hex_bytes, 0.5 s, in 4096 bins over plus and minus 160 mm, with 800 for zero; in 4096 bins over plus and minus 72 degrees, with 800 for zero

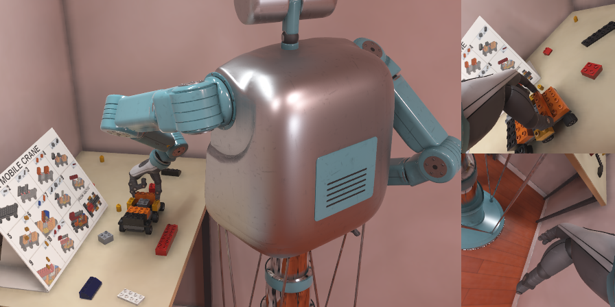R 312 994 1442, 41 91 -5, -77 38 51, 96, tips 15 -12 123, 21 106 124, 4 106 125. L -270 915 1541, -1 100 1, 98 1 -19, 40, tips 14 -8 124, 14 -80 125, 7 -45 62. Base. Camera 982, 0 45 89, 100 1 0

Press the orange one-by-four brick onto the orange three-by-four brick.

8008008008008008000008008008008008008008008008008EB7FE7F6800800800BFA800800800800800800800800800800800800
